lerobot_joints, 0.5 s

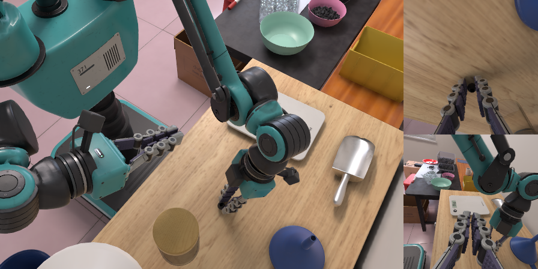R joints 27 37 156 67 100 -95, 491 -151 235, 25 89 -38, 96 -26 0, 4. L joints -21 66 132 16 96 71, 605 -119 25, -19 -22 -96, 76 -65 0, 16. Torso joints 203. Camera 706 -356 710, -31 43 -85, 81 58 0
{"right_j1.pos": 26.8, "right_j2.pos": 36.6, "right_j3.pos": 156.4, "right_j4.pos": 67.3, "right_j5.pos": 100.4, "right_j6.pos": -94.6, "right_grip.pos": 4, "left_j1.pos": -21.1, "left_j2.pos": 66.2, "left_j3.pos": 132.4, "left_j4.pos": 16.1, "left_j5.pos": 95.6, "left_j6.pos": 70.9, "left_grip.pos": 13, "t1.pos": 203.2}

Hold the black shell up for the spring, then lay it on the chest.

{"right_j1.pos": 26.8, "right_j2.pos": 36.5, "right_j3.pos": 156.4, "right_j4.pos": 67.3, "right_j5.pos": 100.4, "right_j6.pos": -94.7, "right_grip.pos": 4, "left_j1.pos": -21.1, "left_j2.pos": 63.2, "left_j3.pos": 130.6, "left_j4.pos": 16.1, "left_j5.pos": 95.6, "left_j6.pos": 71.0, "left_grip.pos": 11, "t1.pos": 203.3}
